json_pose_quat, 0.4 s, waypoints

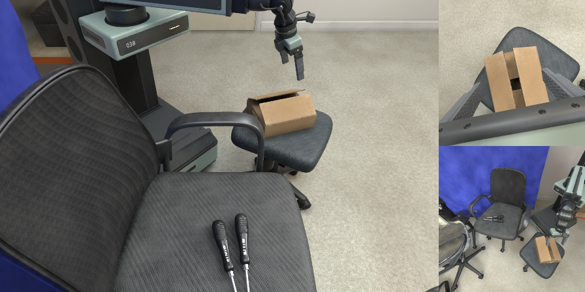R 571 336 701, 15 29 -94, 88 -47 0, 110. Camera 1037 -524 1251, -49 50 -72, 71 70 0
{"arm": {"position": [0.571, 0.336, 0.701], "rotation": [0.086, -0.846, -0.507, -0.143], "gripper": 0.110}}

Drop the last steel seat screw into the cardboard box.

{"done": true}
